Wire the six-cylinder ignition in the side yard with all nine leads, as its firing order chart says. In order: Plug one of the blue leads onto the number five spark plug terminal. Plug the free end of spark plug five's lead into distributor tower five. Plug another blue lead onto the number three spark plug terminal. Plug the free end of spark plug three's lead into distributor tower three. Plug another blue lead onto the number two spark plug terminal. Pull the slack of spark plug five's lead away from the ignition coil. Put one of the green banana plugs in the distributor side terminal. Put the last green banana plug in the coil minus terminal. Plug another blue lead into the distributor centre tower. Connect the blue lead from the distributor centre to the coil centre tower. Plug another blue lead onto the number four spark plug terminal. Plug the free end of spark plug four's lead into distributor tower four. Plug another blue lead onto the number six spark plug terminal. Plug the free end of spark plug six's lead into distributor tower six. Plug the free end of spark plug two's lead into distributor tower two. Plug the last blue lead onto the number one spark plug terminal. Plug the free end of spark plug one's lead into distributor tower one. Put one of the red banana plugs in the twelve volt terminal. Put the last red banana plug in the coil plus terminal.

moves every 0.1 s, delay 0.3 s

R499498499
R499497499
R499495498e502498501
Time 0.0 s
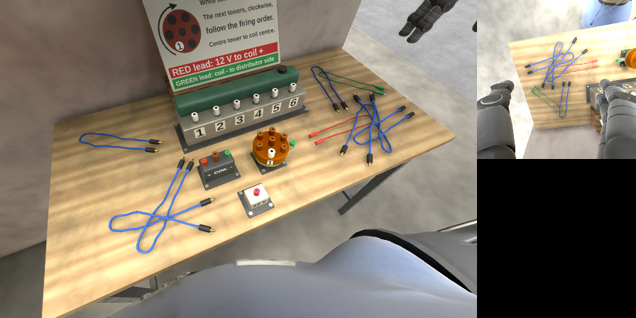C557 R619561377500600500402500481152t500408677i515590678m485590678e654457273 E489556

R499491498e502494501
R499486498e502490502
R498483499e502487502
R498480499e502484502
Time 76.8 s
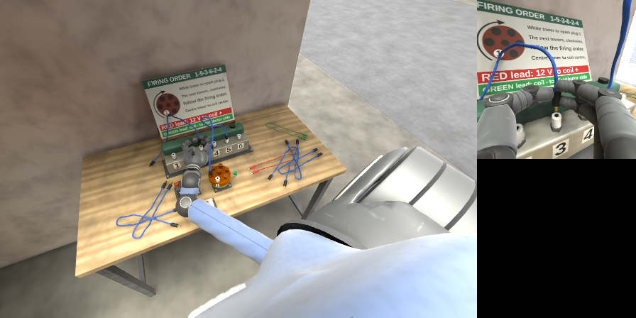C551 R453686436502501600600503498005t500485658i515508660m485516660e543692292 E462550

R500503499
R500502499
R500501500
R500500500
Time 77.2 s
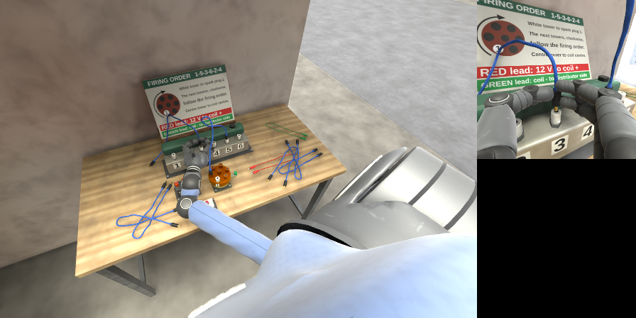C551 R453688436502501600600502498005t500485658i515508660m485516660e543692291 E462550

R500501500
R500502499
R500503498
Re502499504
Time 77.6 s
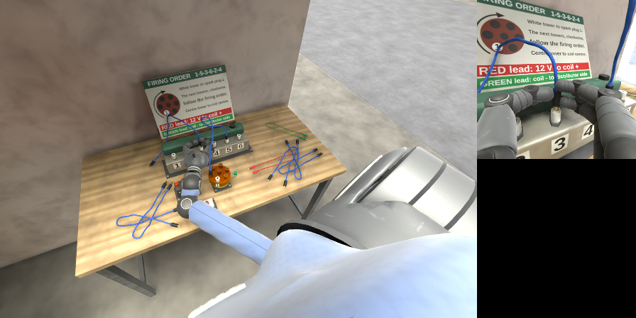C551 R453688436502501600600502498005t500485658i515508660m485516660e542692292 E462550

hold
hold
hold
R499504499t500518489i500485491m500484492
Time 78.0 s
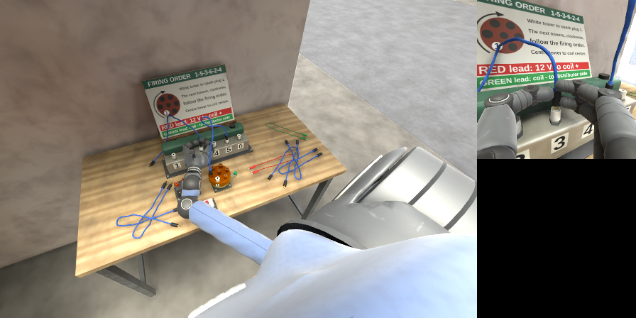C550 R453689437502501600600502498005t500485658i515507660m485516660e543692293 E462550

R499507499
R499508500
R500510501
R500511499
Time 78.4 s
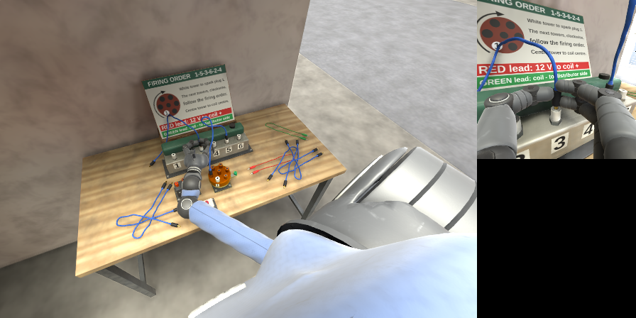C550 R453690437502501600600502498004t500485658i515507660m485516660e543692293 E462550

R499511497
R499508499
R499508500
hold
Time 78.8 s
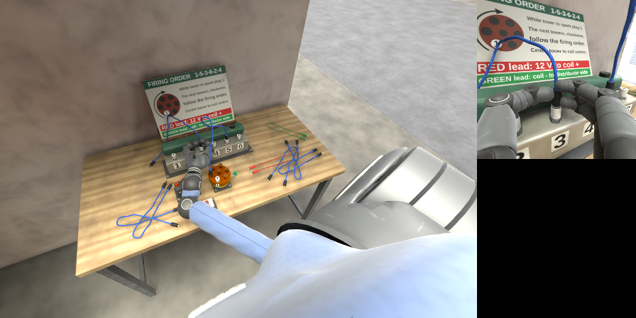C550 R453692437502501600600502498004t500485658i515507660m485516660e542692293 E462550

hold
R499504500
R499500499
R499498499
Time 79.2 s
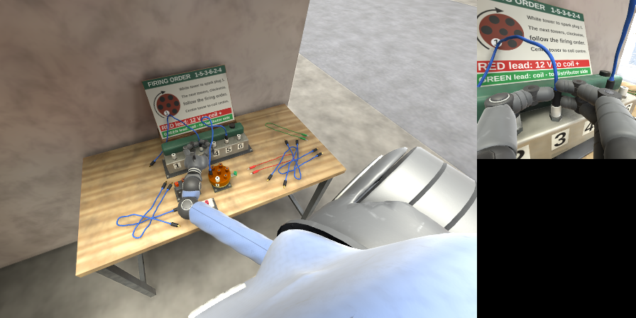C550 R453692438502501600600502498004t500485658i515507660m485516660e542692293 E462550

R499497499
hold
hold
R499499499t500515490i500488492m500485492
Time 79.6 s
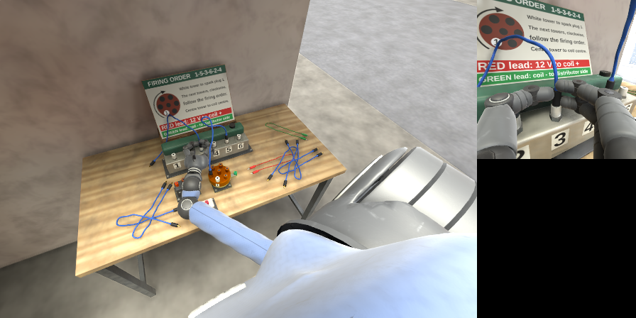C551 R453691436502502600600501498004t500485658i515507660m485516660e542692292 E462550

R499500499t500506496i500499497m500494496
Rt500494500i500512500m500504499
Rt500490501i500516500m500507500
R499498497t500489501i500516500m500507500
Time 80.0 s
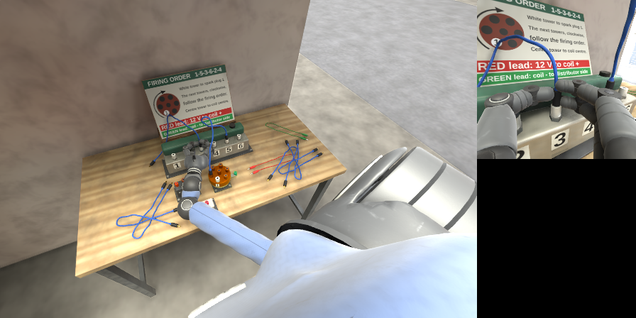C551 R453691436502501600600502498004t500485658i515507660m485516660e542692291 E462550

R499494495t500493501i500510501m500506501
R500490491499500500500t500498500i500503500m500502500
R500488486498500500500
R500484480496500500500i500499500e502501492
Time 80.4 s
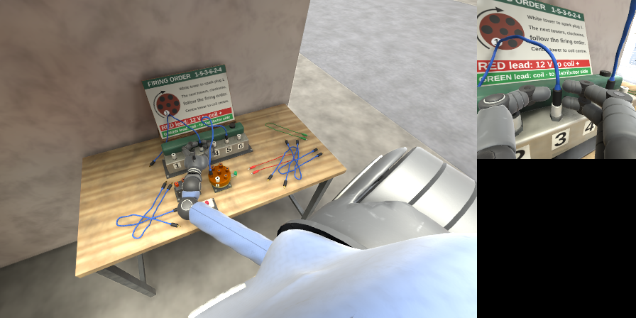C551 R453691436502501600600502498025t500475659i515523659m485523660e542692291 E462550

R499480474493500500500e500502488
R499477471490500500500e494503483
R499477468489500500500e488503480
R499477468488500500500e482502480
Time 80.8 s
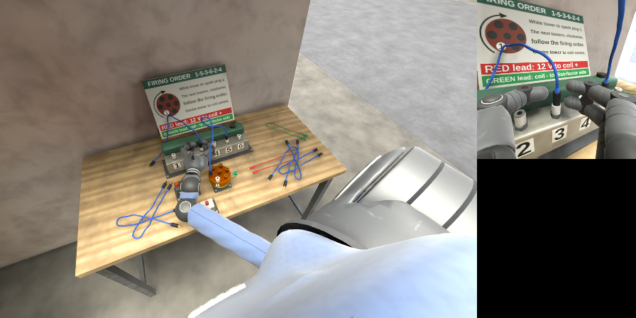C551 R453685428502509600600501498027t500475658i515524660m485524660e543693286 E462550

R499478469488500500500e474501479
R499481474489500499500e467500472
R500486481492501499500e464498468
R500491489496501500500e475498479
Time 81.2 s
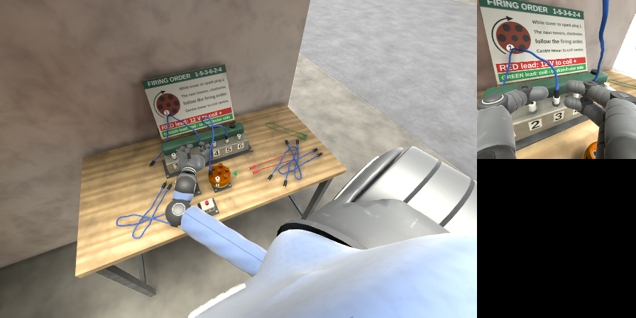C551 R452677416501524597600501499027t500475658i515524660m485524660e536694277 E462550

hold
hold
hold
hold
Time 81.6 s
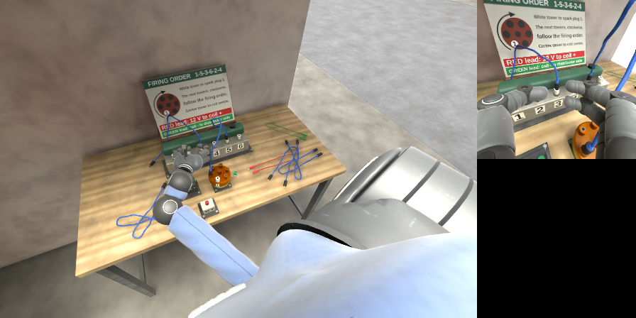C550 R453672409501534594600501498027t500475658i515524660m485524660e527694268 E462550

hold
hold
hold
hold
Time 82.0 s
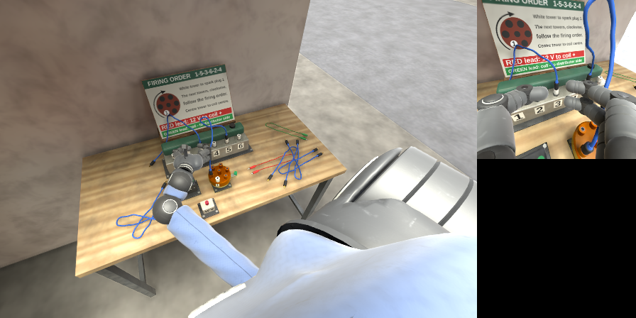C551 R453672409501534594600501498027t500475658i515524660m485524660e526694268 E462550

hold
hold
hold
hold
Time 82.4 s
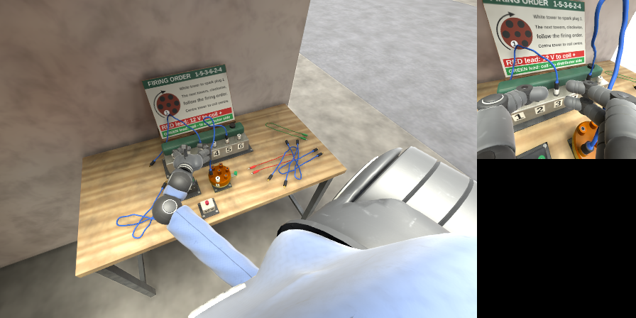C551 R453672409501534594600501498027t500475658i515524660m485524660e526694268 E462550

R489501495499497505500
R478503492497493511500
R467506490496491516500
R459508489495489520500e524501506
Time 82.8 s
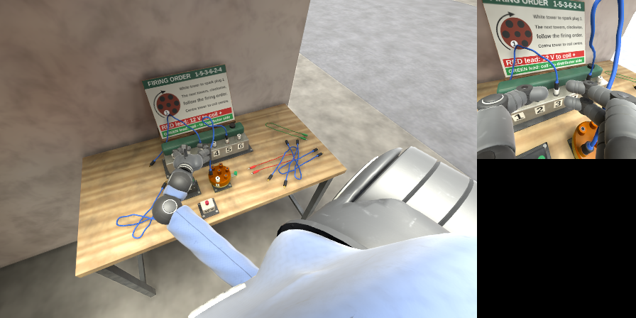C551 R451673409499535594600504500027t500475658i515524660m485524660e527694268 E462550

R454510490494488520500e525501511
R451511492493488518500e518501512
R450513494492490515500e506500513
R450513497491491512500e494499515
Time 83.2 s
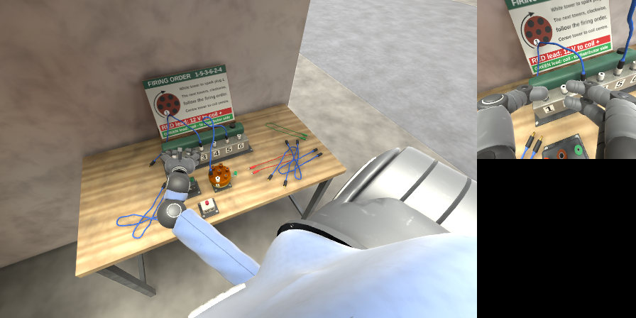C550 R430678405472538588593534515027t500475658i515524660m485524660e533694269 E462550

R449514502489493507500e479498517
R451516506487495502500e464496520
R455515511487498496500e452491527
R459514514486500491500
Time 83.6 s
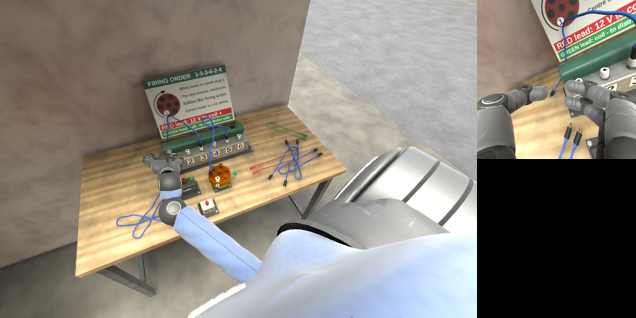C551 R410684405458544580586549518027t500475658i515524660m485524660e528694274 E462550

R465514515486502489500e437481534
R471514515486503488500
R476514516486506488500
R482514519486508489500
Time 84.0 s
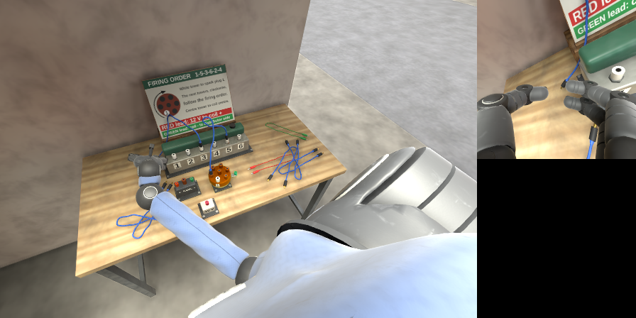C551 R393693411464563569590542508027t500475658i515524660m485524660e505688287 E462550

R487515520486511489500
R492517522486514489500e451456556
R497518523487516489500e451451551
R503518523489518490500e455450546
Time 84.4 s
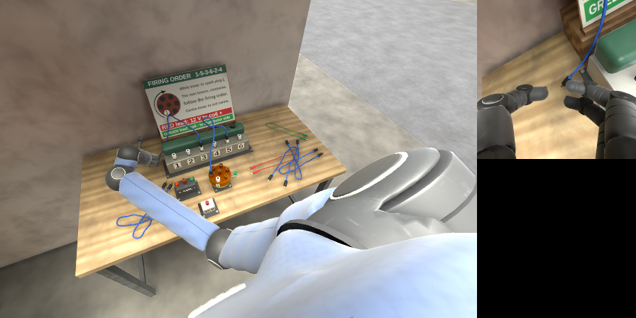C551 R385702421487582555596525486027t500475658i515524660m485524660e484675308 E462550

R507517522491519490500e463451545
R511515521493518491500e472455539
R513512518496516493500e477462528
R510507509498511495500e485476515
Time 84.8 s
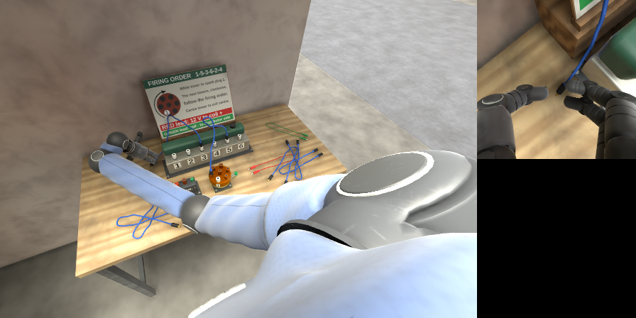C551 R387710430510589544592509461027t500475658i515524660m485524660e467655328 E462550

R504502501
hold
R500497498
hold
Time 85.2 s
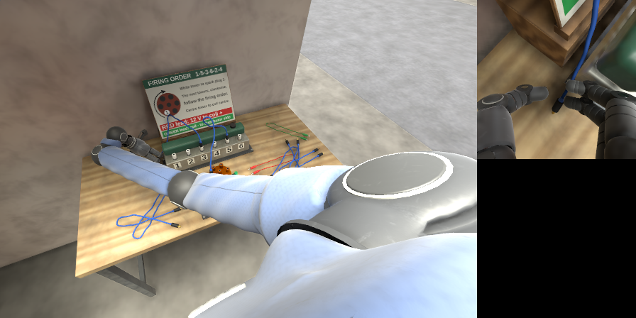C551 R391715435524590537584500446027t500475658i515524660m485524660e461644336 E462550

hold
R499499495501507498500e487487501
R498500492503515496500e476474503
R497502490504519495500e470468501
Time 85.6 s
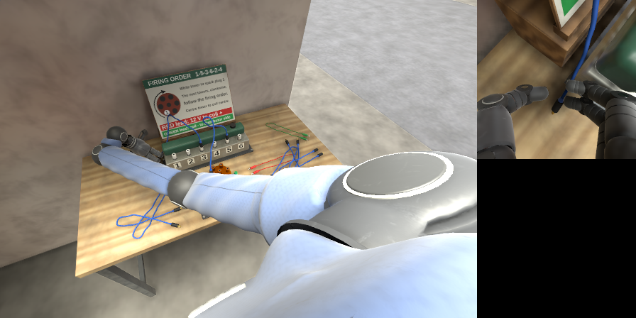C551 R391714435524590537584500446027t500475658i515524660m485524660e461644336 E462550

R498505490505521495500e467465497
R498507490506519495500e468466494
R500509492505514496500e476473495
R501510494503509498500e488486497
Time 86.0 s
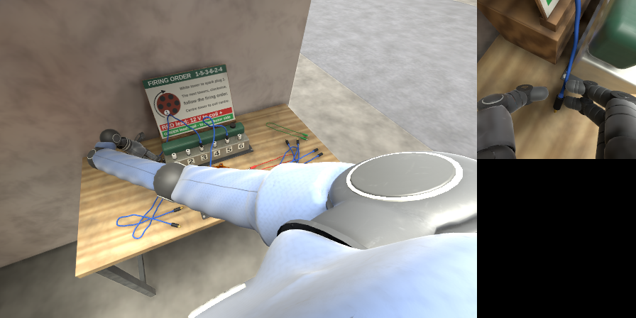C551 R390717431541585533564499423027t500475658i515524660m485524660e449632336 E462550

R501507496502504499500e499498501
R501503498501501500500e504503502
R502500498500500501500e503503502
R501498498e501501502
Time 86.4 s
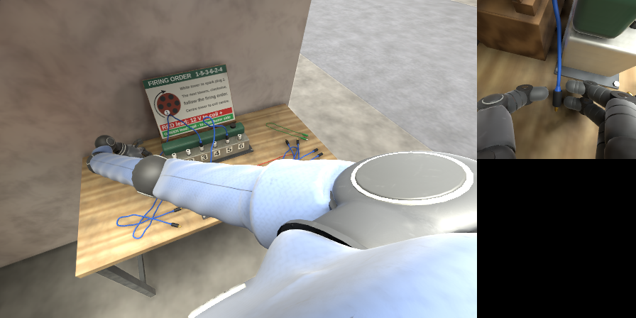C551 R390721430549581532554500416027t500475658i515524660m485524660e443625334 E462550

hold
hold
hold
hold
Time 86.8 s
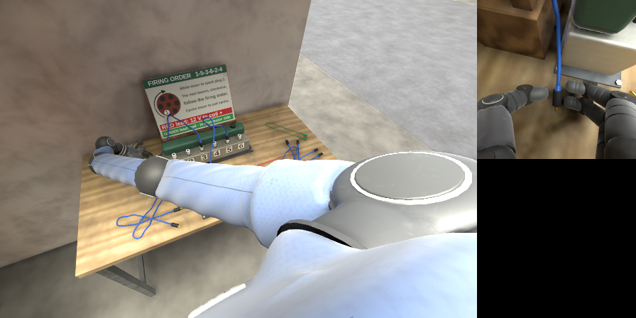C551 R390722430548582531554500416027t500475658i515524660m485524660e443626334 E462550

R503497497
hold
hold
hold
Rt500505500i500495500m500495500
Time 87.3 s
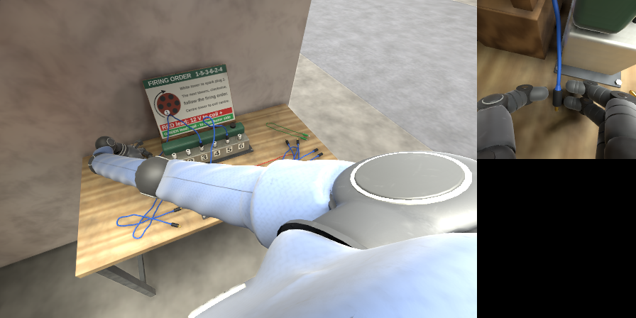C551 R390722430548582531554501416027t500475658i515524660m485524660e444627334 E462550

Re502500502
hold
Rt500503500i500495500m500495500
Rt500502500i500496500m500495500
Rt500503500i500495500m500495500
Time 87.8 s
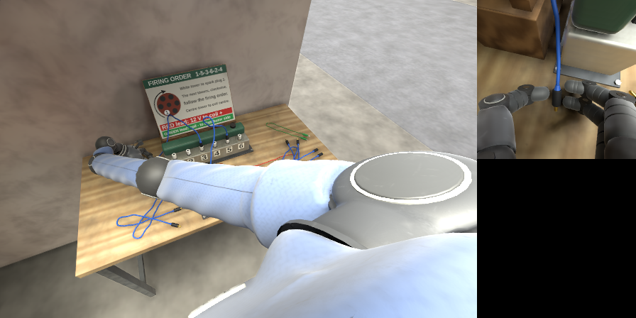C551 R390722430548582531554500416019t500479658i515520660m485520660e445627335 E462550

Rt500503500i500495500m500501500
Rt500499500i500495500m500501500
Ri500495501
Ri500495500
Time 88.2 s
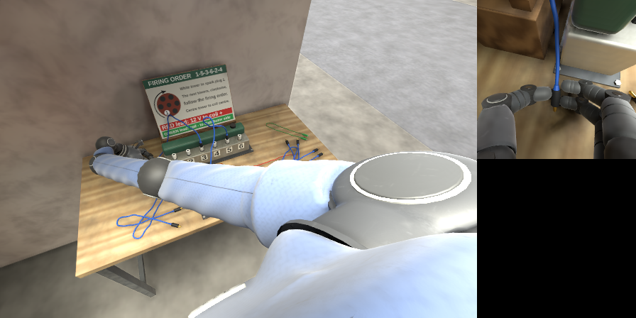C551 R390722430548582531554500416012t500481659i515515660m485516660e445627335 E462550

Rt500499500i500495500
Ri500494500
Ri500494500
R501497498t500503499i500498499m500498499e499498501
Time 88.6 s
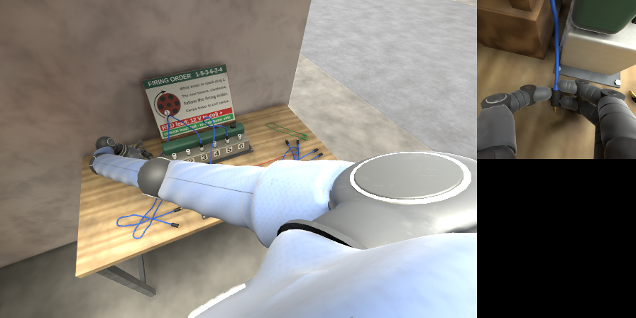C551 R390722430548582531554500416012t500479659i515510661m485518660e445627335 E462550

R501493498t500507497i500497497m500495498e502501503
R501489498t500511495i500494495m500493497e504502504
R502486499t500511495i500493495m500493497e502499504
R502484499i500492495m500493497e499495504
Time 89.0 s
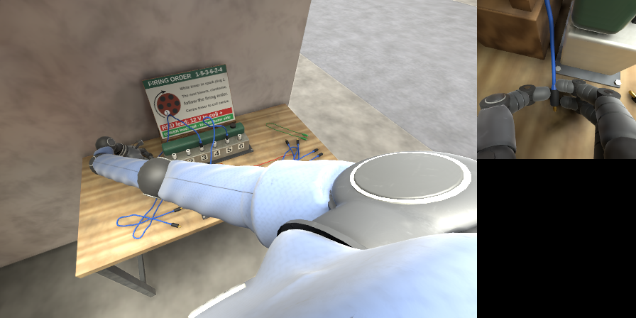C551 R390721430548582531554501416010t500480659i515508661m485516660e445628335 E462550

R501485498500500499500t500507497i500494497m500495498e498494503
R501488497
R501492498
Ri500493496
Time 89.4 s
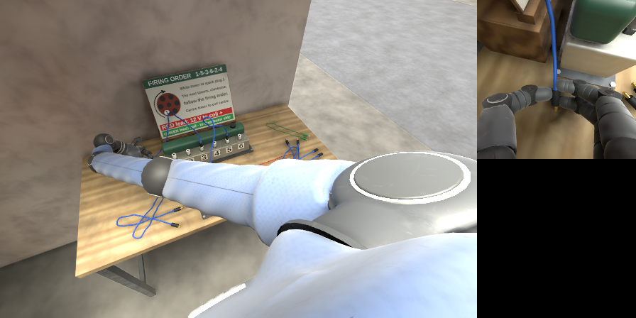C551 R390716430548582532554500416007t500482658i515508661m485515660e446628337 E462550

hold
hold
R498486499500498503500t500511494i500490494m500491496
R493473501500496506500t500513493i500489493m500490495
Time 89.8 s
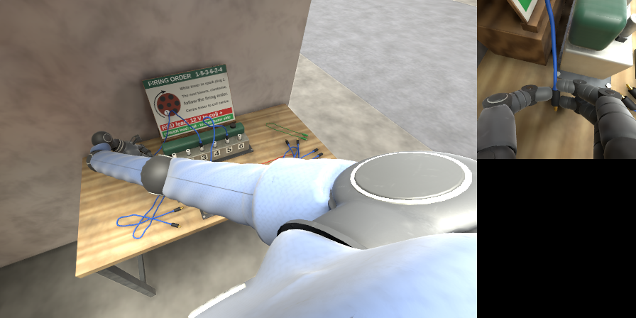C551 R390715430548582531554500416007t500482658i515508661m485515660e446627337 E462550

R490462503500493509500t500514493i500488493m500489495e523508522
R489456504500491511500t500515491i500486492m500488494e540511536
R491456504500490511500t500517490i500485491m500486493e549511541
R494456502500490511500i500484490m500485492e548512535
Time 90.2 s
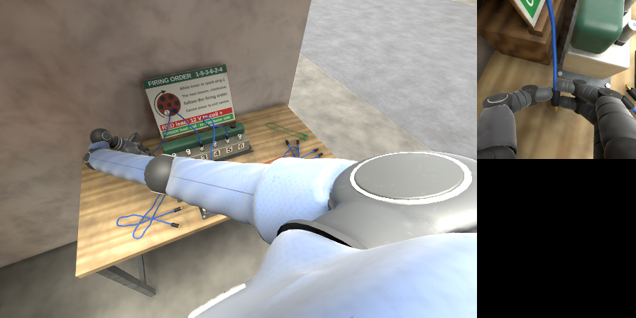C551 R387708431541585534558504419006t500483658i515508661m485515660e452630343 E462550

R496454501501489511500t500517490i500485491e545515524
R496452500503489511500e540519513
R498450500505488512500e537523505
R503451500506486512500e533524500
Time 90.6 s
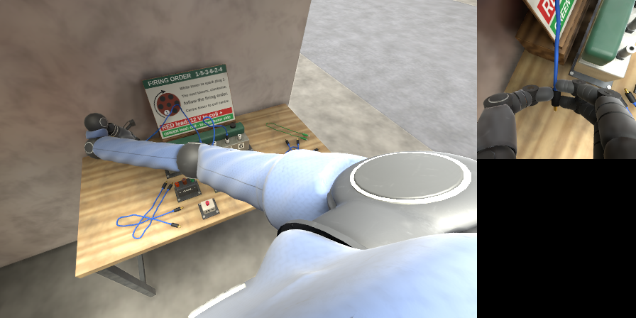C551 R381687432518590540570517431005t500484658i515507660m485515660e475634359 E462550

R509451500508486511500e534526496
R513454498510486510500e534529490
R519456496512486509500
R524459495513487508500
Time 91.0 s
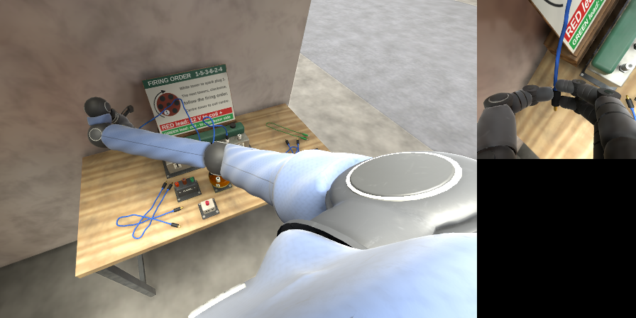C551 R381668433497588548577533446004t500484658i515507660m485515660e493643363 E462550

R529463494514488507500
R533467492516488505500
R537471491517490503500
R540475490517492503500
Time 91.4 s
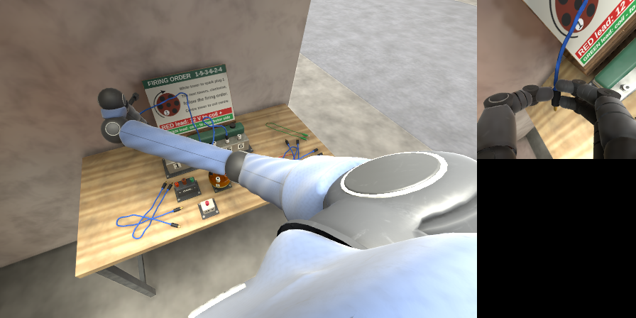C551 R391649431472575561581552473004t500484658i515507660m485515660e509655358 E462550

R542478490516493502500
R544482488517494500500e533541447
R545484488517495500500
R546487488516496500500
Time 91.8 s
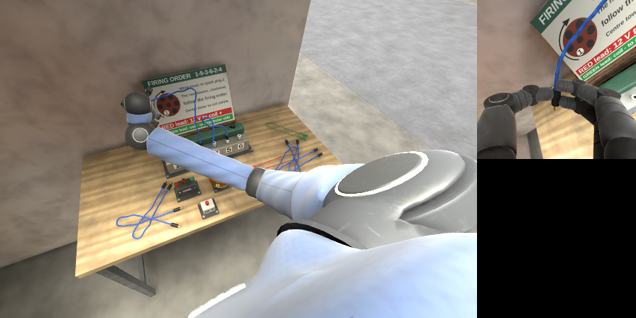C551 R408638427460558571581559498004t500484658i515507660m485515660e525669345 E462550

R547489488516497499500
R549490488517497498500
R549491488517497498500e567511463
R548493488516497499500e577501474
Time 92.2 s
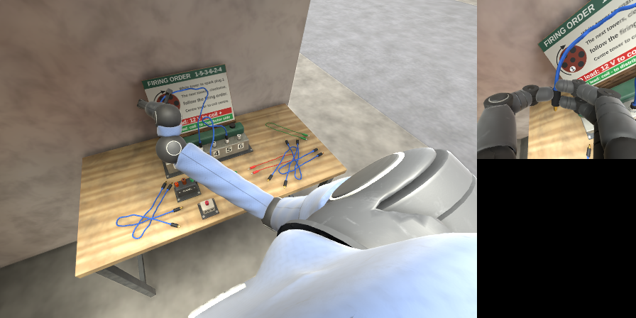C551 R428632423455541579581556517004t500484658i515507660m485515660e541683322 E462550

R548493489515497499500e583492481
R548494489515497498500e585484484
R547496488515497497500e587477486
R547497489515497497500e586472485
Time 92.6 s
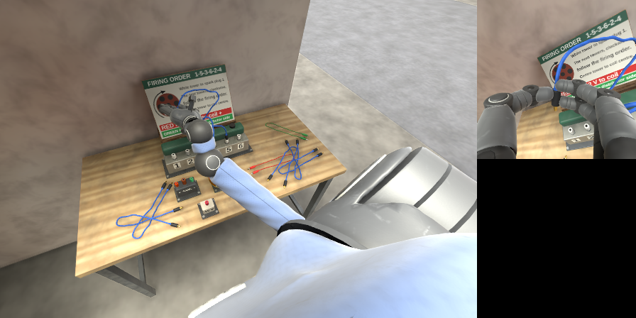C551 R446628419453526584582549531004t500484658i515507660m485515660e572684310 E462550

R546499490514496497500
R544501491513496498500
R543504493512496497500
R541507495511496497500
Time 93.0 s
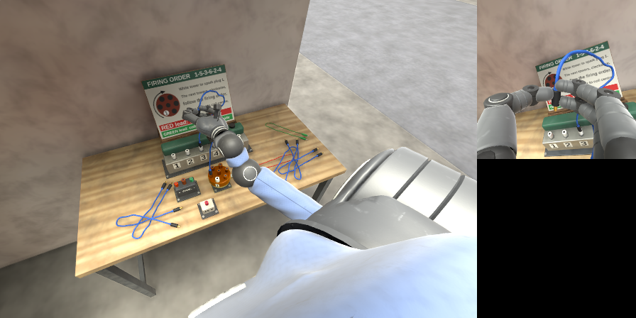C551 R467627414449510585582537545004t500484658i515507660m485515660e607673303 E462550

R538511496510494497500
R534520499508492496500e559445496
R530528503506489496500
R521535508502486496500t500514492i500487492m500487494
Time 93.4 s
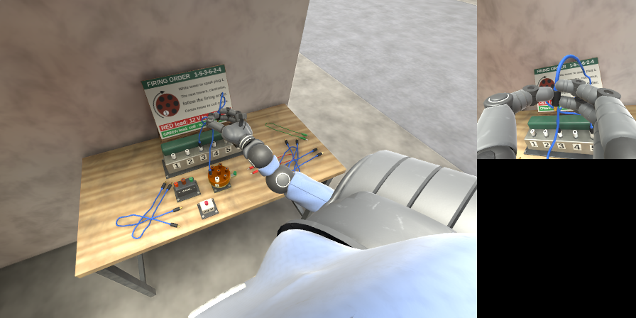C551 R487630411441497581578523558004t500484658i515507660m485515660e635654296 E462550

R511541510499484496500t500512493i500489493m500489495
R504542511498482495500t500513493i500488493m500488495e518458533
R500541509498480494500m500488494e512459541
R497539506499477493500t500515491i500487492m500486493
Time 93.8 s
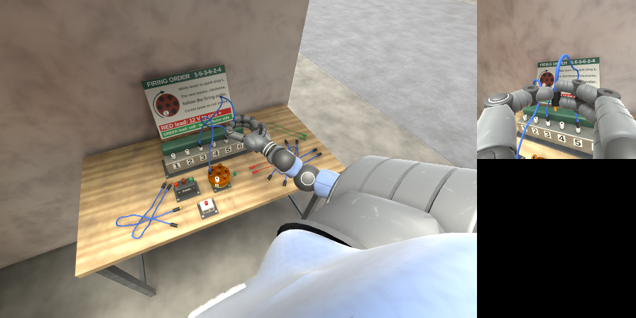C551 R495643414428497569568516572004t500484658i515507661m485515660e653632302 E462550

R495536502499474493500t500516490i500485490m500485492
R494528498500474494500t500517490i500484490m500484492e492476544
R492521496501475495500e486494533
R491517493502477496500e482508524
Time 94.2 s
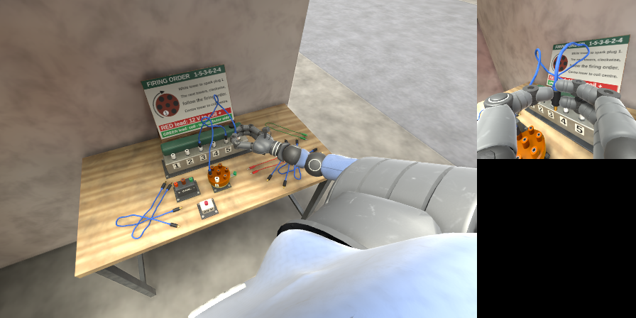C551 R495662416409505542542513590005t500484658i515507661m485515660e655616320 E462550

R490512492502480499500e480515520
R489510491501482501500e477517521
R488510492501483502500e474517523
R486510492502484503500e471519523
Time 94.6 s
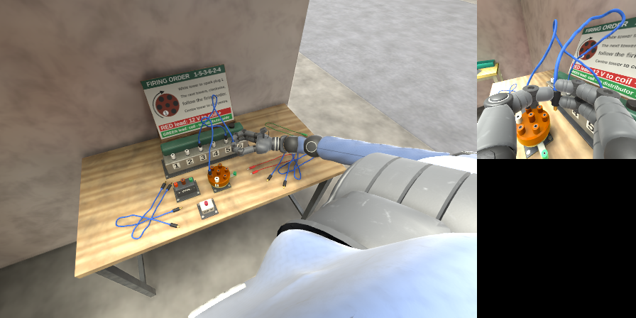C551 R491673413401510505506509599004t500484658i515506661m485515660e648618331 E462550

R482511491502485504500e468521523
R480511489502486505500e465520524
R473512488501490504500
R463514486501494502500
